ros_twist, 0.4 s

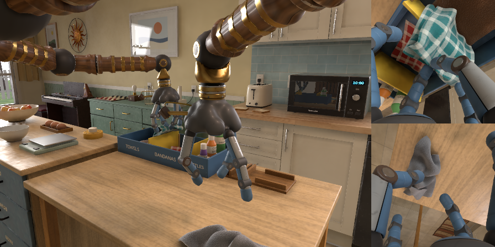R 429 -363 179, 0 0 -100, 95 -33 0, 47, tips 0 -35 179, 116 0 177, 0 32 178, -116 0 177. L 839 130 147, 0 -11 -99, -1 99 -11, 1, tips 0 7 177, 80 0 179, 0 -13 180, -80 0 179. Base. Camera -70 -678 437, 77 60 -23, 61 -79 0

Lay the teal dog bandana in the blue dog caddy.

right_twist: {linear: {x: 0.000, y: 0.000, z: 0.000}, angular: {x: 0.00, y: 0.00, z: 0.00}}
right_gripper: {position: 0.047}
right_thumb: {thumb_x: 0.000, thumb_y: 0.000, thumb_z: 0.000}
right_index: {index_x: 0.000, index_y: 0.000, index_z: 0.000}
right_middle: {middle_x: 0.000, middle_y: 0.000, middle_z: 0.000}
right_ring: {ring_x: 0.000, ring_y: 0.000, ring_z: 0.000}
left_twist: {linear: {x: -0.002, y: -0.048, z: -0.040}, angular: {x: -0.06, y: 0.01, z: 0.00}}
left_gripper: {position: 0.000}
left_thumb: {thumb_x: 0.000, thumb_y: 0.000, thumb_z: 0.000}
left_index: {index_x: 0.000, index_y: 0.000, index_z: 0.000}
left_middle: {middle_x: 0.000, middle_y: 0.000, middle_z: 0.000}
left_ring: {ring_x: 0.000, ring_y: 0.000, ring_z: 0.000}
cmd_vel: {linear: {x: 0.000, y: 0.000}, angular: {z: 0.000}}
